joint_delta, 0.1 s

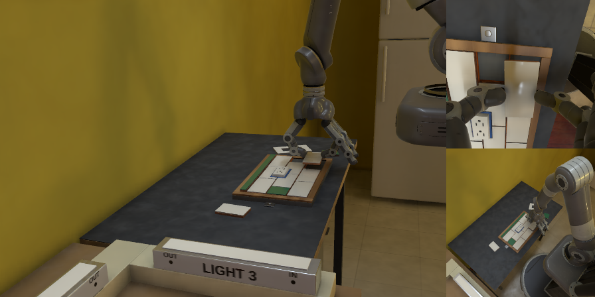R joints -5 28 -19 137 22 23 128, 405 -77 43, -2 1 -100, -99 -13 2, 39, tips 0 -33 158, 30 110 168, 0 30 160, -30 111 168. Torso joints 821. Base. Camera 50 1175 462, 44 -85 -29, -89 -45 -5

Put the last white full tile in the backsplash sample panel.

R505501500504512494505485t500503499i500500500m500497499r500500500 B500500500
